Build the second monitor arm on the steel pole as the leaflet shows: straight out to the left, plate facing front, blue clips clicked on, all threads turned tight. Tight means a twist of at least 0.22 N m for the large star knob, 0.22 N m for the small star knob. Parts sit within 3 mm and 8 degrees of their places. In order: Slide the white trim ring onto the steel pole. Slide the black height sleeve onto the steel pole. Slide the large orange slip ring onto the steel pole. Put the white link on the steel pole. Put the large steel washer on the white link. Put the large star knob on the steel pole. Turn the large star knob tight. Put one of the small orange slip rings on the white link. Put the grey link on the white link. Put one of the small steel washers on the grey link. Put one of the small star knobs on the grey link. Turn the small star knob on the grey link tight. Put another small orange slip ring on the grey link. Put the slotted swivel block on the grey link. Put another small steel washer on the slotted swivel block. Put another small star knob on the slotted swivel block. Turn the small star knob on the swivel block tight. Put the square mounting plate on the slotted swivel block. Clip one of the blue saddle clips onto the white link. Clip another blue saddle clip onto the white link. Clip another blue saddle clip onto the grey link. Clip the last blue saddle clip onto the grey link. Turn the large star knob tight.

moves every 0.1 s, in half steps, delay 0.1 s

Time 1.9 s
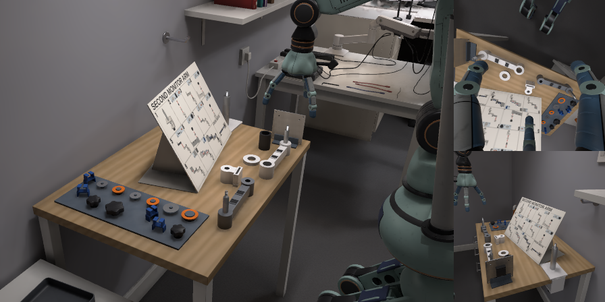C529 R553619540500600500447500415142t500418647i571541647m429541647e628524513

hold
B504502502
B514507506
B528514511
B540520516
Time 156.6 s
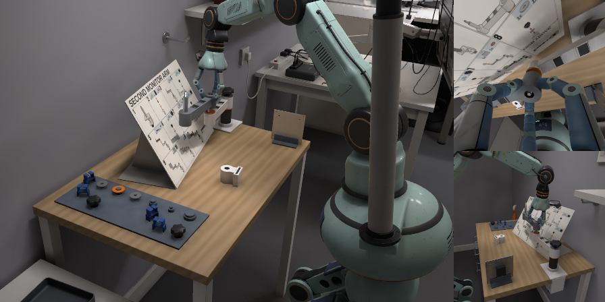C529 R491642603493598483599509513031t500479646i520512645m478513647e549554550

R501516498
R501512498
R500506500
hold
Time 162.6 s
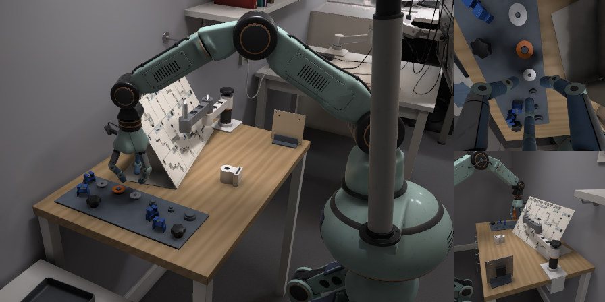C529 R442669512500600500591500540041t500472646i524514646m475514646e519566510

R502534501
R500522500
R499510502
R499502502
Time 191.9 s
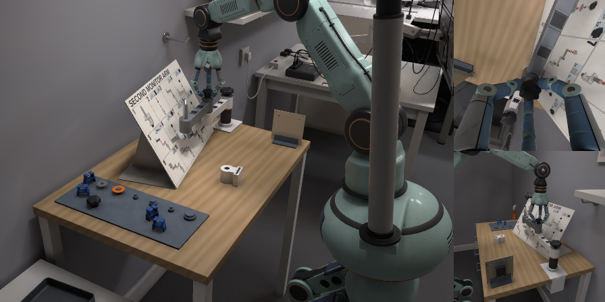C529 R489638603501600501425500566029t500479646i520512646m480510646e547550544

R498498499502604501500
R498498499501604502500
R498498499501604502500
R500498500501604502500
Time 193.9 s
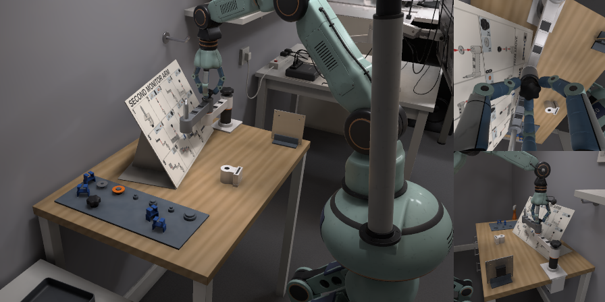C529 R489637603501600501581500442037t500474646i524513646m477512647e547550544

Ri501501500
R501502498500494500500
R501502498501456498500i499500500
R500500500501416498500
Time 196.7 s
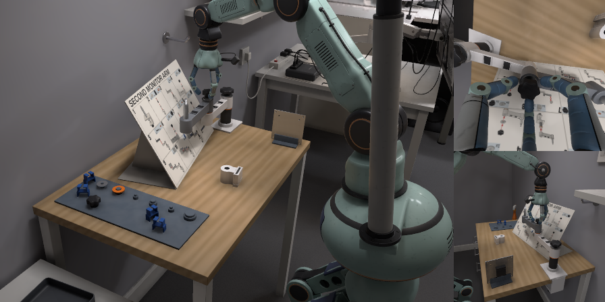C529 R489638603501600501448502414043t500470647i525515646m474514647e547550544

R500500500499396498500
R500500500498396499500
R500500500500396500500
R500500500500402500500t500505500i496498500m505498500
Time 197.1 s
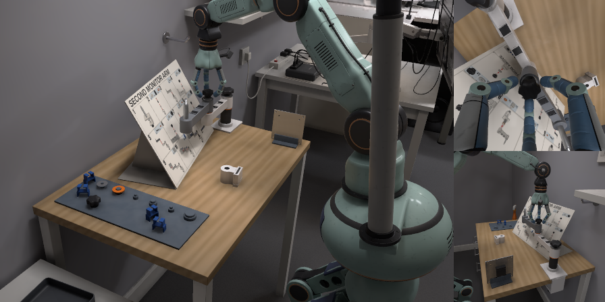C529 R489638603501600502534501406043t500470647i525515646m474514647e547550544

R500502500501440498500
R500502500500478500500t500505500i496498500m505498500
Rt500505500i496498500m505497500
Rt500505500i501500500m505497500
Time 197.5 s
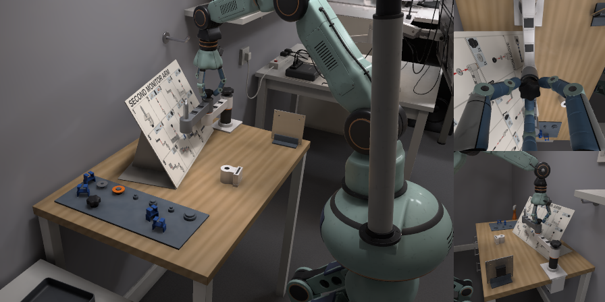C529 R489638603500600502559501419033t500475647i522513647m479512647e547550544

Rt500501499i499499499m502499499
Rt500511495i486492494m514492493
R500502500500508500500t500520490i475485486m524486485
R500500500500544500500i475486486m524486485
R500500500500584500500t500519491i476486486m524486485
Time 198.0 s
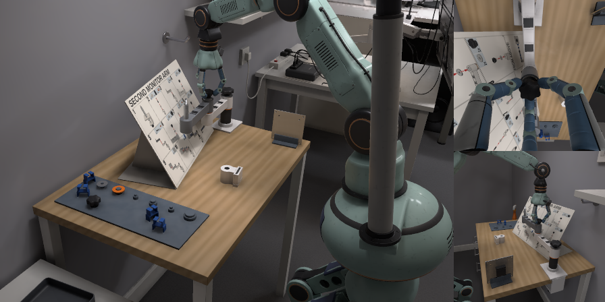C529 R489638603500600502557501418030t500477646i521512646m481511646e547550544

R500500500502602501500t500521490i474486485m525484484
R500498500502604501500t500523488i471484482m527483482
R500498500499604502500t500526486i468483479m530481479
R500498500499604502500i467483478m530481478
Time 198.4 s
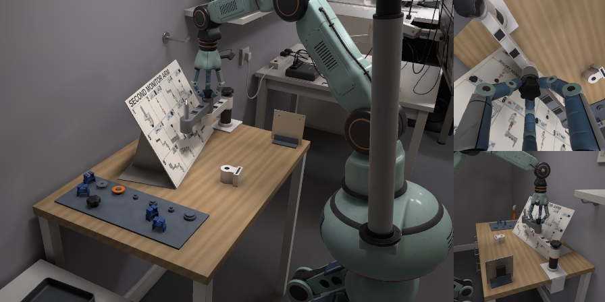C529 R489638603501600502490502401029t500477646i521511646m482511646e547550544

R501498498501606502500
R501498498501606502500i467484478
R501498498501606502500
R499498498500604500500
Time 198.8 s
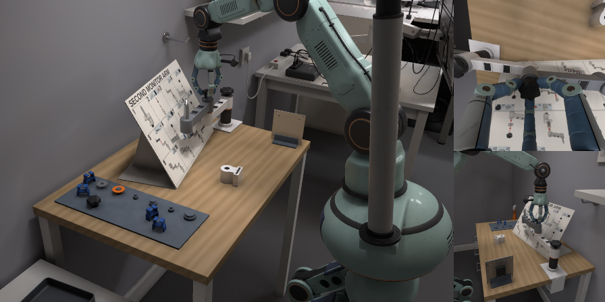C529 R489638603501600502422502438029t500477646i521511646m482511646e547550544

R499498498499606502500
R499498498501604502500
R499498498501604502500
R499498498501604502500
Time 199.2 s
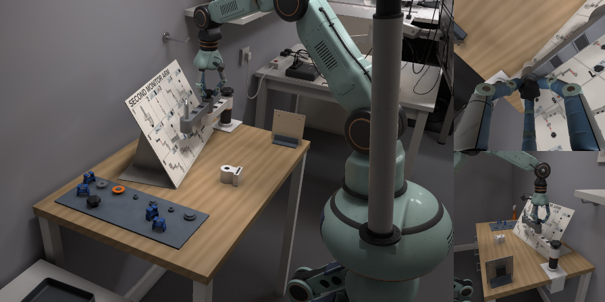C529 R489638603501600502401501512029t500477646i520511645m481511646e547550544

R499498498499604502500
R499498498499604502500
R498498499501606502500
R499498498502606501500
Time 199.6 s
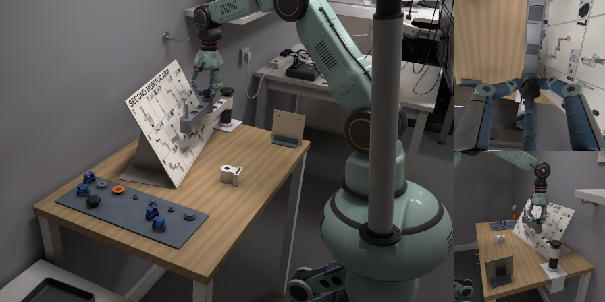C529 R489638603501600501447499585029t500478646i520512645m481511646e547550544

R499498498502604501500
R498498499501606502500
R498498499501604502500
R498498499501604502500
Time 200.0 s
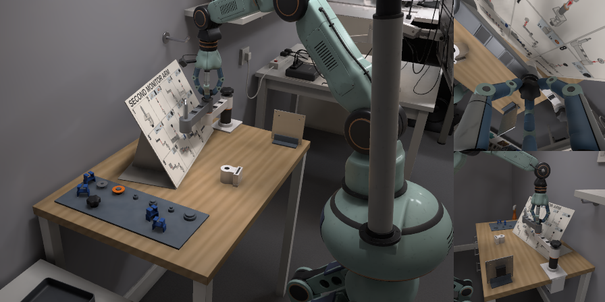C529 R489638603501600502514498599029t500478646i520512645m481511646e547550544

R500498500501604502500
R500498500502604501500
R500498500500604500500
R500498500501606502500
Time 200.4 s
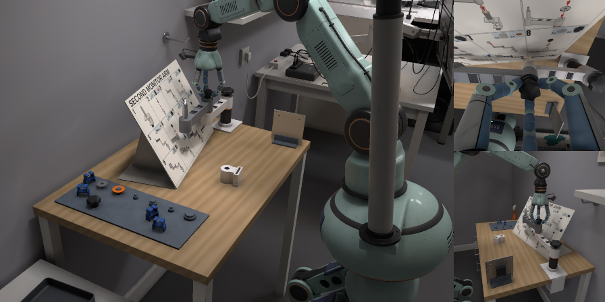C529 R489638603501600502580498560029t500478646i520512646m482511646e547550544

R501498498501604502500
R501498498502604501500
R502498501500604500500
R502498501500598500500t500520490i475487485m524485484
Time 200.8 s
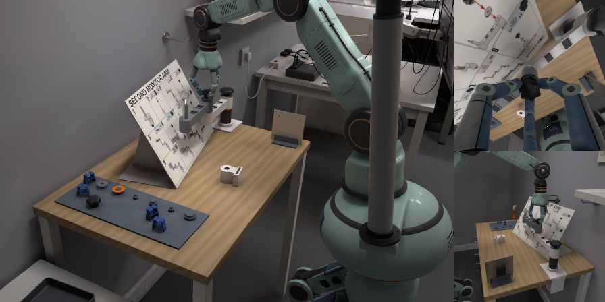C529 R489638603501600502597500475029t500478646i520512646m482511646e547550544

R500498500502562501500t500507497i491495496m509494496
Rt500499500i501500500m499500500
R502498501500502500500t500497500i502501500m498501500
R502498501t500496500i503502500m496502500
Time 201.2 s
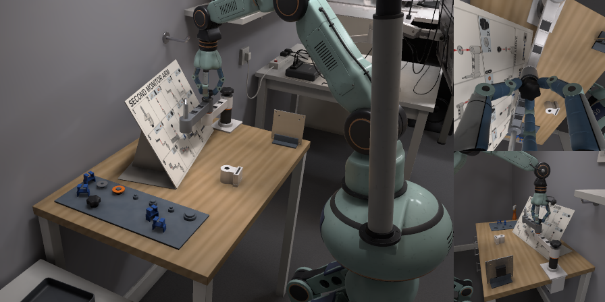C529 R489638603501600502581501441031t500476646i522512646m481512646e547550544

hold
Ri501501500
Rt500499500i501501500m498501500
R498500499500494500500t500499500m498501500
